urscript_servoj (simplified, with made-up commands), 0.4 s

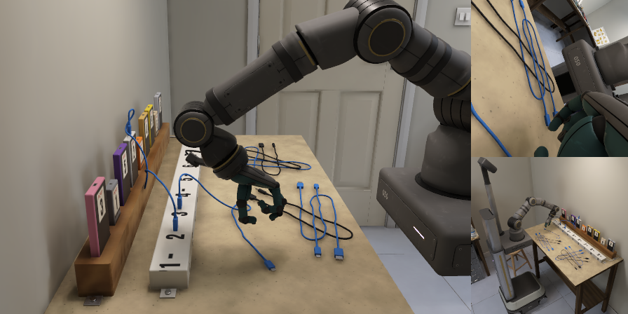R joints -21 54 -21 75 18 96 152, 433 65 880, -11 24 -96, -94 -34 3, 14, tips 15 21 90, 14 58 92, 5 37 62. Torso joints 563. Base. Camera 514 756 1243, -4 -94 -33, -100 4 1
servoj([-0.3695, 0.9360, -0.3665, 1.3114, 0.3060, 1.6749, 2.6569])
rq_move(211)
set_thumb([0.015, 0.021, 0.090])
set_index([0.014, 0.058, 0.092])
set_middle([0.005, 0.037, 0.062])
set_torso([0.563])
set_base([0.000, 0.000, 0.0000])

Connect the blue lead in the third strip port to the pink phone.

servoj([-0.3649, 0.9362, -0.3671, 1.3115, 0.3054, 1.6753, 2.6510])
set_base([-0.010, 0.045, -0.0011])
